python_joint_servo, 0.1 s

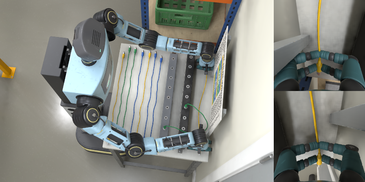R joints 46 17 -38 57 35 -83 18, 605 -220 10, 14 0 -99, 99 1 14, 0, tips 19 -5 106, 19 5 107, -19 11 107, -19 -11 106. L joints 41 5 -10 56 9 -88 5, 606 234 9, 13 0 -99, -99 0 -13, 0, tips 19 5 106, 19 -4 106, -19 -11 107, -19 11 106. Torso joints 777. Base. Camera 406 -585 1849, -9 32 -94, 99 14 -4
right.servo_j([0.811, 0.305, -0.659, 0.992, 0.608, -1.453, 0.318])
right.gripper.move(0.000)
right.move_thumb(0.019, -0.005, 0.106)
right.move_index(0.019, 0.005, 0.107)
right.move_middle(-0.019, 0.011, 0.107)
right.move_ring(-0.019, -0.011, 0.106)
left.servo_j([0.709, 0.090, -0.172, 0.979, 0.165, -1.535, 0.087])
left.gripper.move(0.000)
left.move_thumb(0.019, 0.005, 0.106)
left.move_index(0.019, -0.004, 0.106)
left.move_middle(-0.019, -0.011, 0.107)
left.move_ring(-0.019, 0.011, 0.106)
torso.move(0.777)
base.move(0.000, 0.000, 0.000)

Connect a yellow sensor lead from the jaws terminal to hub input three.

right.servo_j([0.809, 0.312, -0.655, 1.012, 0.610, -1.461, 0.322])
right.move_thumb(0.019, 0.007, 0.096)
right.move_index(0.019, -0.013, 0.089)
right.move_middle(-0.019, -0.010, 0.088)
right.move_ring(-0.019, 0.007, 0.089)
left.servo_j([0.699, 0.093, -0.169, 1.009, 0.167, -1.544, 0.089])
left.move_thumb(0.019, -0.006, 0.096)
left.move_index(0.019, 0.014, 0.088)
left.move_middle(-0.019, 0.009, 0.088)
left.move_ring(-0.019, -0.008, 0.090)
